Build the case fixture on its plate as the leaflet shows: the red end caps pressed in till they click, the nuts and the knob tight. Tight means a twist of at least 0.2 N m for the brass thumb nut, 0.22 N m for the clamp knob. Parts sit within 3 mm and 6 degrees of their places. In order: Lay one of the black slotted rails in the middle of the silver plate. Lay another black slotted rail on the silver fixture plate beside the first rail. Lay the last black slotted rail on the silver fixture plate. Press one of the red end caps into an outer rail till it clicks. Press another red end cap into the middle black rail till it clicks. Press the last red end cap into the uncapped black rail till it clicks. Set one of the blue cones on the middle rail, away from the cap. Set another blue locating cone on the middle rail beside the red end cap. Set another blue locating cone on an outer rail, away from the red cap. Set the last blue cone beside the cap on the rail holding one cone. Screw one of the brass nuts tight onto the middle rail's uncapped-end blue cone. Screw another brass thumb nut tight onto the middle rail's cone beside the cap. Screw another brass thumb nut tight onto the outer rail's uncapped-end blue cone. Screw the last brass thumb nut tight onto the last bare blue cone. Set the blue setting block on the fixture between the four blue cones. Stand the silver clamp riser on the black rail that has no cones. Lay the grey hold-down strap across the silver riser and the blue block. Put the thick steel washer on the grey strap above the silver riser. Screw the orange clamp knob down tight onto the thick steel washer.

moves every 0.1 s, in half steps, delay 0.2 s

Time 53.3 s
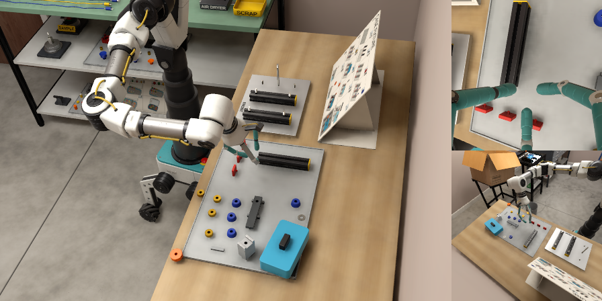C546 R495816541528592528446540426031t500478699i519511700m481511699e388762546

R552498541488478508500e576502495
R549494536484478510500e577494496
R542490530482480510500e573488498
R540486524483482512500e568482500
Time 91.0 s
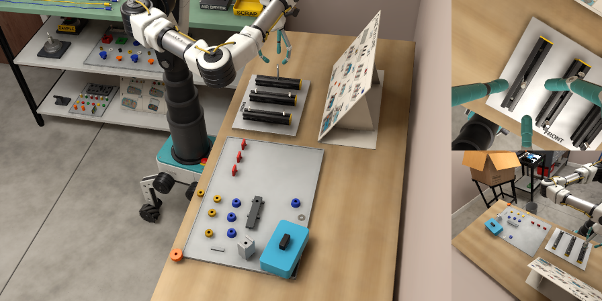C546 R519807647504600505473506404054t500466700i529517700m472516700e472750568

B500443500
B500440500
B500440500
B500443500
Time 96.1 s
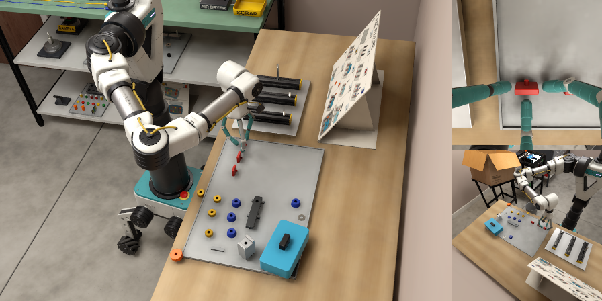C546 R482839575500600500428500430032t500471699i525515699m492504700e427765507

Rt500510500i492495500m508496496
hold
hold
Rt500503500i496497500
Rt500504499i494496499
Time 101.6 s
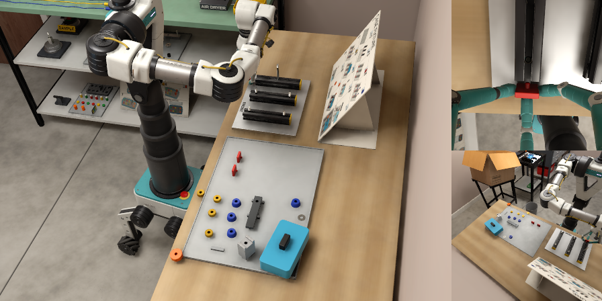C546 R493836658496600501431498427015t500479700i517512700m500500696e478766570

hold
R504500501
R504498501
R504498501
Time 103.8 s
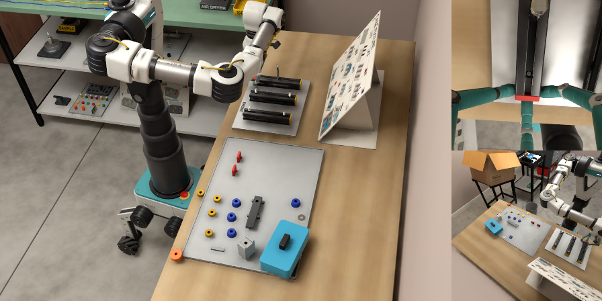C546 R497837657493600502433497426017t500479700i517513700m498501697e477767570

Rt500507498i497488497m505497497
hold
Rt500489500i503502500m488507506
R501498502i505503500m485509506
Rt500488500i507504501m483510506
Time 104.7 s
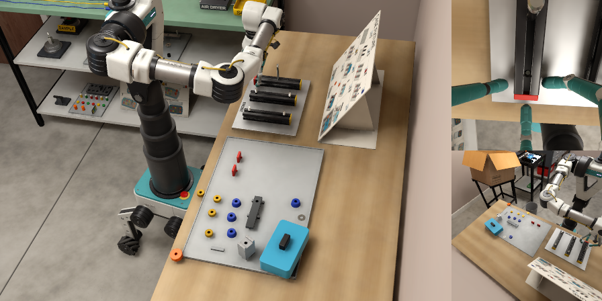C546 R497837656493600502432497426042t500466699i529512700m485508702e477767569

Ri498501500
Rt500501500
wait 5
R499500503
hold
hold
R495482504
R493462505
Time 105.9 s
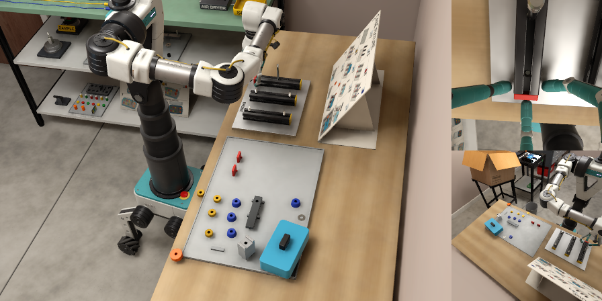C546 R497837656493600502432497426032t500471699i525514700m492504699e477767569

R492434503
R494418494
R491424461499500498500
R484448423
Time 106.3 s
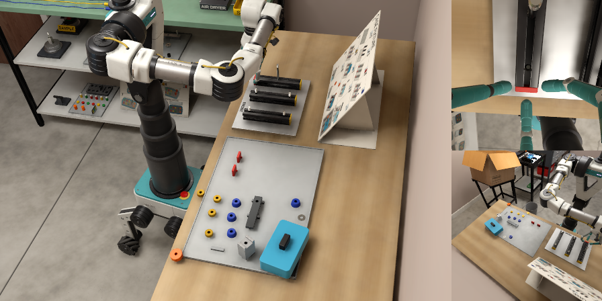C546 R496832657493600502432497426032t500471699i525514700m492504699e478764569

R479472391497502499500
R477488379497502499500
R475494375497502499500
R474498376499502498500
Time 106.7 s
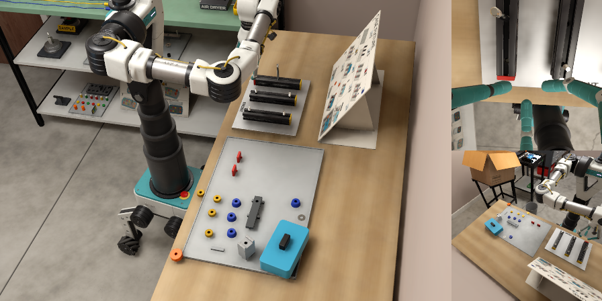C546 R494821646495600502432498426032t500471699i525514700m492504699e475759558

R474498376499502498500
R474500378497502499500
R476498377497502499500
R476498377497502499500
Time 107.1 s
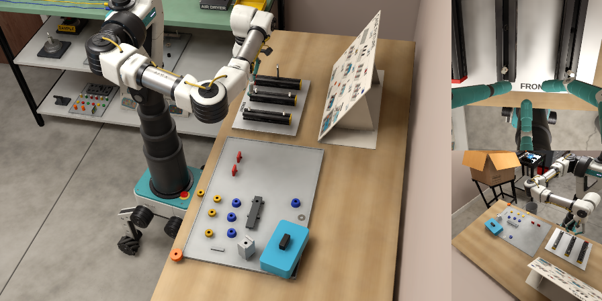C546 R490821623496600502431499427032t500471699i525514700m492504699e464758538

R476498377497502499500
R476498377497502499500
R476498377497502499500
R476498377497502499500
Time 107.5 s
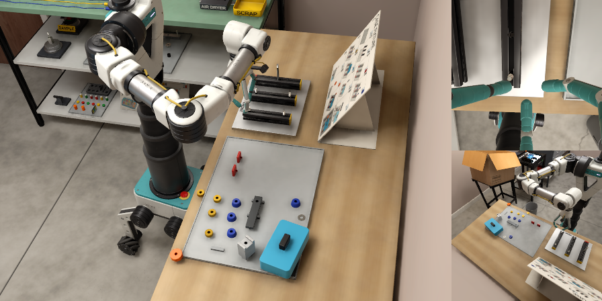C546 R486821600498600502430500428032t500471699i525514700m492504699e449758520

R476498377497502499500
R475502380497502497500
R477518392
R481536409497502499500
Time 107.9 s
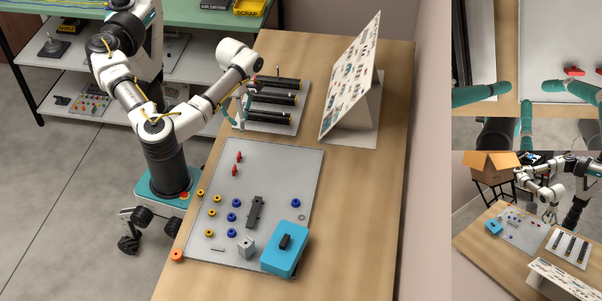C546 R482821578499600501429500429032t500471699i525514700m492504699e430757507

R488546443
R495544472
R500528494
hold
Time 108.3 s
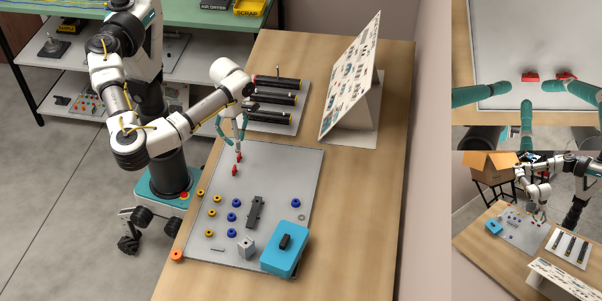C546 R479826561500600500429500430032t500471699i525514700m492504699e414758501

hold
hold
R498512507
R496526508
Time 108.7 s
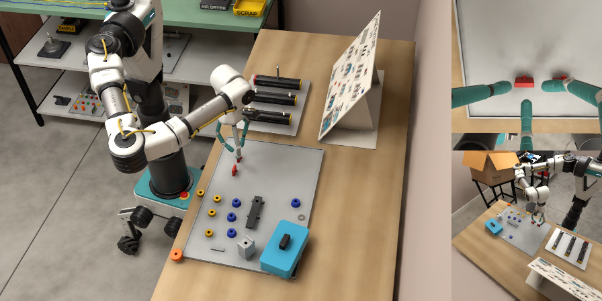C546 R479830559500600500429500430032t500471699i525514700m492504699e413760501

R496536508
R498536507
R498530505
R499524504
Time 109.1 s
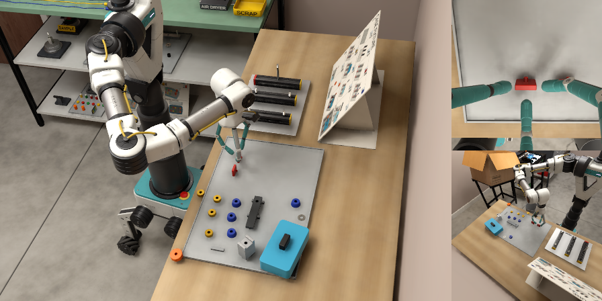C546 R478835560500600500429500430032t500471699i525514700m492504699e413761501

hold
hold
hold
hold
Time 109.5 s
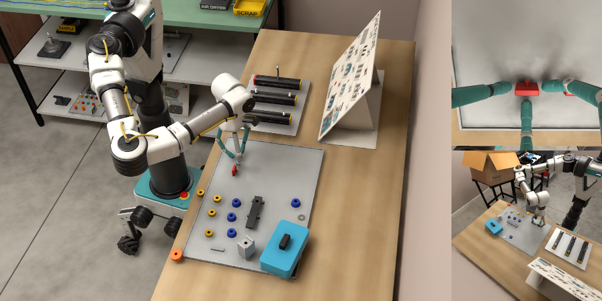C546 R479839560500600500429500430032t500471699i525514700m492504699e413764501

Rt500509500i492496500m508496497
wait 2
Rt500503500i496498500
Rt500505499i494496499
Rt500507499i492494498
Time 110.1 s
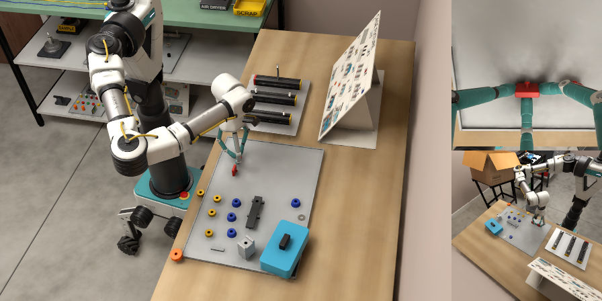C546 R479839560500600500429500430018t500478700i520512700m499501697e413764501

Rt500508499i491492498
Rt500509499i491490497
Rt500509498i490488496
hold
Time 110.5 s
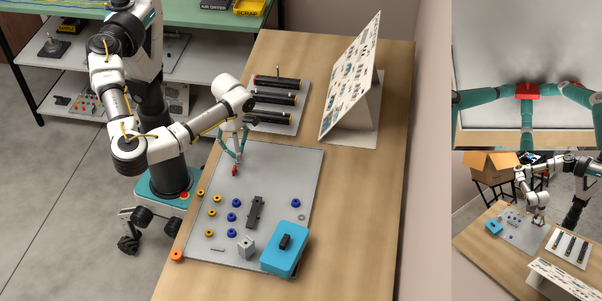C546 R479839560500600500429500430016t500479700i518512700m499500696e413764501

hold
R499482503
R498460505
R500428513e502468495
R502410529e516462498
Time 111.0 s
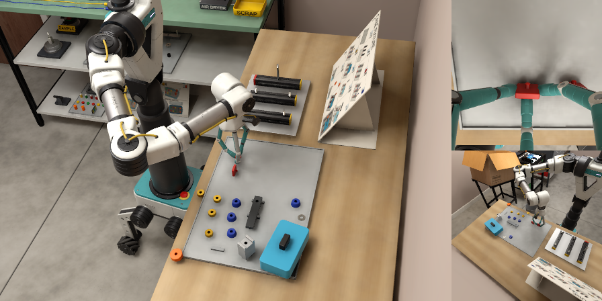C546 R478837560500600500429500430015t500480700i518512700m499500696e413764501

R507422563e549472513
R511450598500500500500e574488525
R512476621e597498542
R511490630
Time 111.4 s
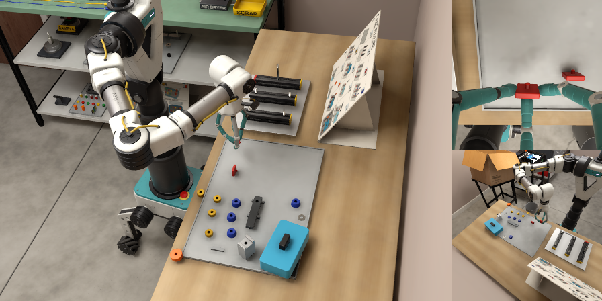C546 R479824567500600500429500430015t500480700i518512700m499500696e417758502

R512496631
R513498633
R512498631
R512498631
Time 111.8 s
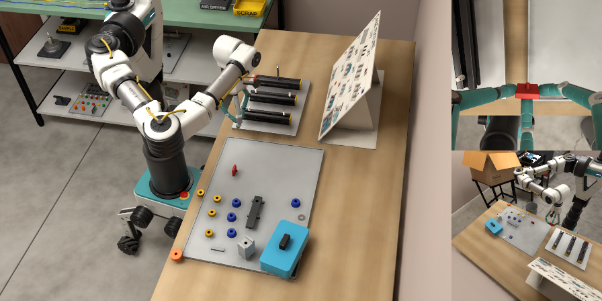C546 R481822589500600500429500430015t500480700i518512700m499500696e436758511

R512498631
R512498631
R512502631
R510510626
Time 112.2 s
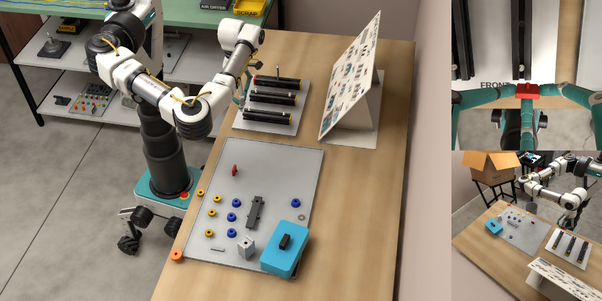C546 R484822612500600499429500430015t500480700i518512700m499500696e455760527

R510536607
R507560580
R504566547
R499554522
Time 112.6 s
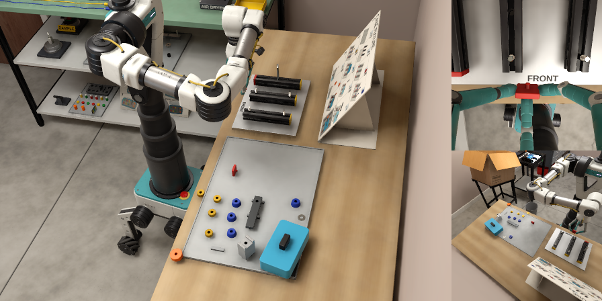C546 R486826633500600499429499430015t500480700i518512700m499500696e468761545

R498530507
hold
R499502503
hold
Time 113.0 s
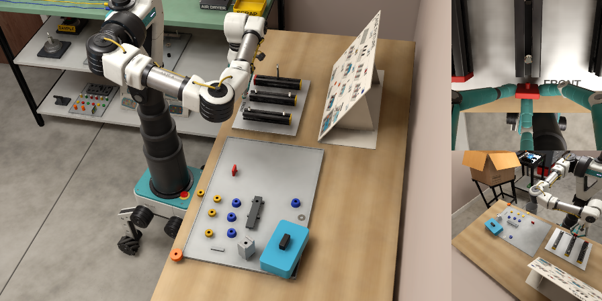C546 R486835636500600500428500430015t500480700i518512700m499500696e470767550

hold
R501498502
R503500501501500504500
R504500501502498506500
R504502501503498508500
R506502500502496506500
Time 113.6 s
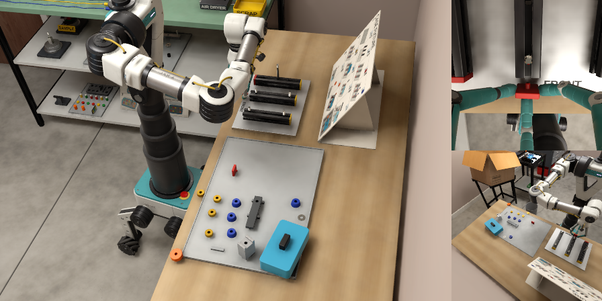C546 R486835636500600500429500430015t500480700i518512700m499500696e470767550

R506502500502496506500
R506502500502496506500
R504502501503498508500
R504502501502498506500
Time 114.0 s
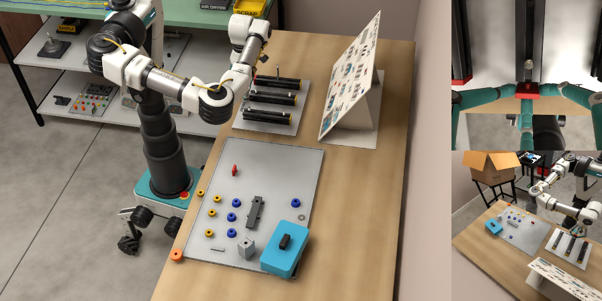C546 R487836636496600502430498429015t500480700i518512700m499500696e469768549

R504502501
R504500501
R504500501
R504498501
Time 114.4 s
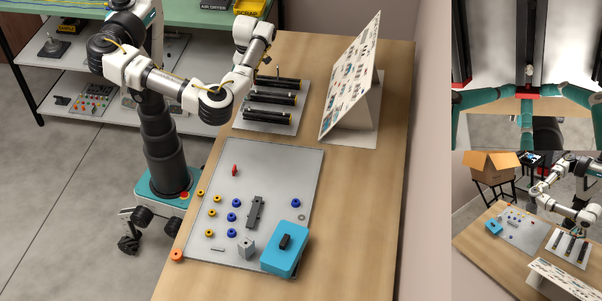C546 R488836636492600503431497428015t500480700i518512700m499500696e469769549

R504498501
hold
hold
hold
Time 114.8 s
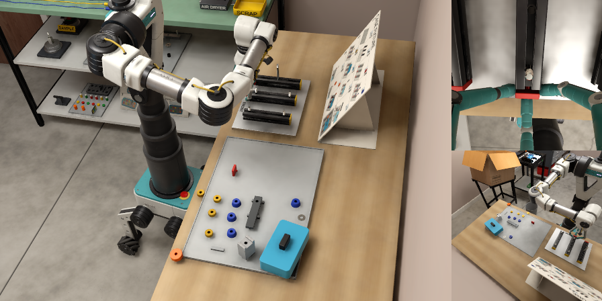C546 R489836636492600503431497428015t500480700i518512700m499500696e469769549

hold
R503498501
R504498501
R506498500
R506498500
R508498499
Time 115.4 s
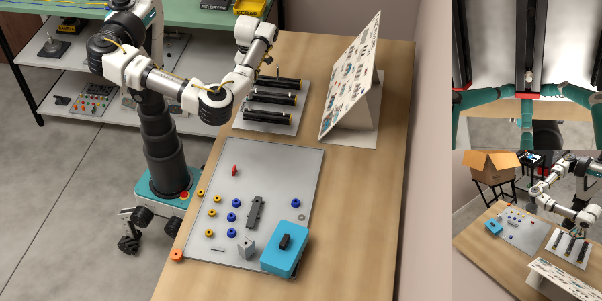C546 R490836635492600503431497428015t500480700i518512700m499500696e469769549

R509498501
R511498500
R511498500
R512498498
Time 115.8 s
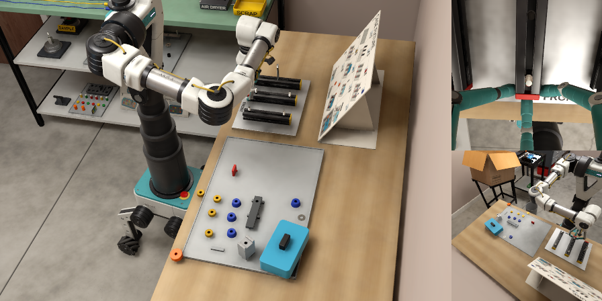C546 R491836635492600503431496427016t500480700i517513700m499501697e469769549

R499498503t500499499i502493499m503498499
Rt500498498i503489498m504496497
Rt500497498i504486497m506495496
Rt500500498i502485496m506495496
